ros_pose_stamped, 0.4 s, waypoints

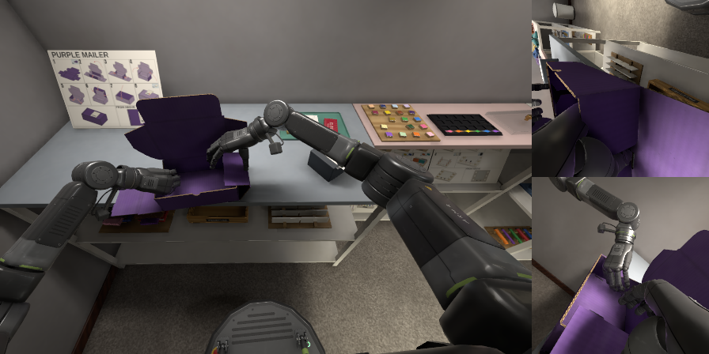R 535 70 880, -1 28 -96, -3 96 28, 90, tips 14 -7 124, 21 96 126, 4 99 126, -13 95 122, -27 95 107. L 544 284 799, 70 5 -71, 20 94 27, 0, tips 17 -43 123, 16 -56 126, 4 -50 123, -12 -51 120, -27 -50 109. Base. Head -5 47. Camera 104 -8 1341, 63 -6 -77, -8 -100 0
right_pose: {position: {x: 0.5345, y: 0.0700, z: 0.8800}, orientation: {x: 0.013, y: -0.990, z: -0.140, w: 0.001}}
right_gripper: {position: 0.0897}
right_thumb: {thumb_x: 0.0144, thumb_y: -0.0070, thumb_z: 0.1244}
right_index: {index_x: 0.0211, index_y: 0.0961, index_z: 0.1265}
right_middle: {middle_x: 0.0039, middle_y: 0.0992, middle_z: 0.1255}
right_ring: {ring_x: -0.0128, ring_y: 0.0951, ring_z: 0.1219}
right_little: {little_x: -0.0270, little_y: 0.0949, little_z: 0.1070}
left_pose: {position: {x: 0.5441, y: 0.2836, z: 0.7992}, orientation: {x: 0.146, y: 0.913, z: 0.088, w: 0.370}}
left_gripper: {position: 0.0000}
left_thumb: {thumb_x: 0.0171, thumb_y: -0.0430, thumb_z: 0.1228}
left_index: {index_x: 0.0160, index_y: -0.0558, index_z: 0.1258}
left_middle: {middle_x: 0.0036, middle_y: -0.0502, middle_z: 0.1228}
left_ring: {ring_x: -0.0116, ring_y: -0.0509, ring_z: 0.1202}
left_little: {little_x: -0.0271, little_y: -0.0501, little_z: 0.1089}
base: {forward: 0.0000, left: 0.0000, turn_left: 0.000}
head: {pan: -0.082, tilt: 0.813}

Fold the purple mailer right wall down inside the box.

right_pose: {position: {x: 0.5341, y: 0.0801, z: 0.8727}, orientation: {x: 0.016, y: -0.997, z: -0.081, w: -0.002}}
right_gripper: {position: 0.0747}
right_thumb: {thumb_x: 0.0147, thumb_y: 0.0013, thumb_z: 0.1257}
right_index: {index_x: 0.0212, index_y: 0.0969, index_z: 0.1266}
right_middle: {middle_x: 0.0039, middle_y: 0.0993, middle_z: 0.1256}
right_ring: {ring_x: -0.0129, ring_y: 0.0949, ring_z: 0.1219}
right_little: {little_x: -0.0275, little_y: 0.0966, little_z: 0.1068}
left_pose: {position: {x: 0.5419, y: 0.2840, z: 0.7868}, orientation: {x: 0.151, y: 0.913, z: 0.087, w: 0.370}}
left_thumb: {thumb_x: 0.0187, thumb_y: -0.0685, thumb_z: 0.1098}
left_index: {index_x: 0.0195, index_y: -0.0376, index_z: 0.1187}
left_middle: {middle_x: 0.0044, middle_y: -0.0461, middle_z: 0.1211}
left_ring: {ring_x: -0.0117, ring_y: -0.0515, ring_z: 0.1202}
left_little: {little_x: -0.0274, little_y: -0.0507, little_z: 0.1085}
base: {forward: 0.0000, left: 0.0001, turn_left: 0.000}
